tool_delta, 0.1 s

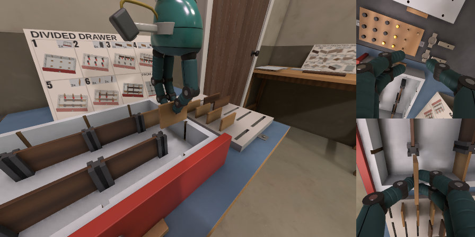R -7 92 214, -3 100 4, -64 -5 76, 0, tips 0 -8 145, 12 9 146, -12 8 147. L -460 -45 -29, 1 100 0, -81 0 58, 31, tips 0 25 145, 12 -23 147, -12 -23 147. Base. Head -30 30. Camera 190, 0 50 87, 100 0 0

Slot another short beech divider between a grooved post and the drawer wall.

R499499503501499500500t500521487i500483492m500482491 L500500500500500500501t500501500i500499500m500499500 B500500500 E500500
